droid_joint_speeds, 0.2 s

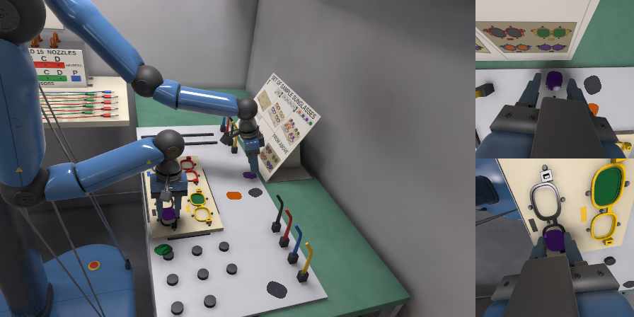R joints -6 -12 121 0 -108 -82, 352 -187 853, 0 0 -100, 100 -4 0, 37. L joints -21 40 49 -3 -74 10, 677 -1 858, 26 -5 -97, -19 -98 0, 54. Torso joints 708. Base. Camera 253 -875 1503, 32 78 -54, 95 -30 13

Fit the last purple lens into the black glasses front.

[0.00, -0.01, -0.05, 0.00, 0.05, 0.00, 0.71, -0.01, 0.10, -0.49, -0.02, 0.39, 0.06, 0.43, 0.000, 0.000, 0.000, 0.00]
